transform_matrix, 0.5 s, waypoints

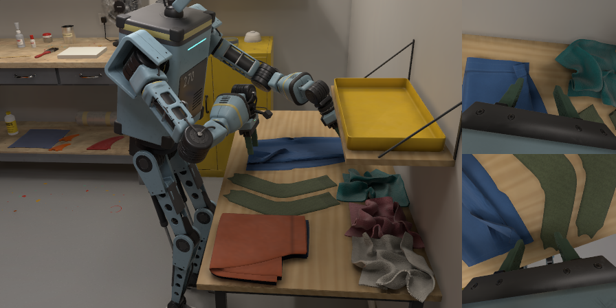R 351 -95 923, 14 0 -99, 4 -100 0, 60. L 663 118 910, 57 2 -82, 4 -100 1, 61. Base. Camera 843 -1664 1717, -31 84 -45, 94 33 -4
right matrix: 0.989 0.044 0.144 0.351 0.044 -0.999 0.003 -0.095 0.144 0.003 -0.990 0.923; gripper: 0.060
left matrix: 0.820 0.044 0.570 0.663 0.039 -0.999 0.020 0.118 0.571 0.006 -0.821 0.910; gripper: 0.061
base: 0.000 0.000 0.000

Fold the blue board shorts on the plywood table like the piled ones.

right matrix: 0.989 0.044 0.140 0.345 0.044 -0.999 0.002 -0.066 0.140 0.004 -0.990 0.909; gripper: 0.049
left matrix: 0.823 0.107 0.558 0.671 0.091 -0.994 0.055 0.137 0.561 0.006 -0.828 0.899; gripper: 0.050
